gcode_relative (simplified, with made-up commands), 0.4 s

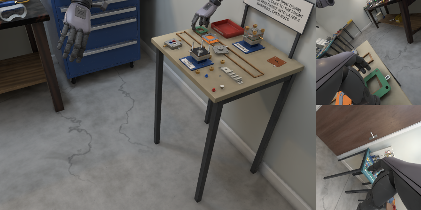R 339 -368 291, -13 -48 -87, 90 -42 10, 96, tips 15 -12 123, 26 105 124, 5 106 125, -16 106 122, -40 102 103. L 189 491 29, 0 -2 -100, 25 97 -2, 69, tips 15 -5 124, 24 -89 126, 5 -89 125, -11 -41 67, -27 -38 60. Base. Camera 1108 -761 797, -52 53 -66, 70 72 3

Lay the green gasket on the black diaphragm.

T2 G91 G1 X0.1 Y0.2 Z-4.6
T2 M100 (middle) 0.0 1.1 0.0
